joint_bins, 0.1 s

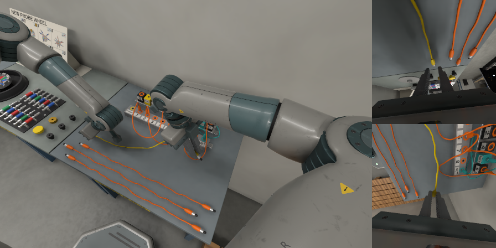R joints 103 30 -107 116 -91 96 11, 539 -201 170, 7 -36 -93, 95 -26 17, 13. L joints 94 23 -128 115 -100 101 4, 489 287 47, 0 71 -71, -100 0 0, 27. Torso joints 721. Base. Camera 263 -250 682, 58 20 -79, 42 -90 8

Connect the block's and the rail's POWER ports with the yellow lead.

128 128 128 128 128 128 128 0 127 128 128 127 127 128 128 54 128 128 128 128
